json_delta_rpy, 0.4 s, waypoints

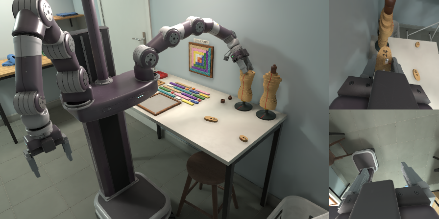R 307 -400 1006, 0 0 -100, 0 -100 0, 94. L 324 717 1006, 67 -6 -74, -10 -99 -1, 43. Base. Camera 1003 -499 1514, -67 56 -49, 67 74 -6

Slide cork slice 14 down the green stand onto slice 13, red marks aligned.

{"right": {"position": {"x": 0.0, "y": -0.8, "z": -0.4}, "rotation": {"roll": 0.1, "pitch": 0.0, "yaw": 0.0}}, "left": {"position": {"x": -0.1, "y": -0.2, "z": -1.2}, "rotation": {"roll": -0.5, "pitch": -0.2, "yaw": 0.0}, "grip": 0.56}, "base": {"forward": 0.6, "left": -0.1, "turn_left": 0.0}}
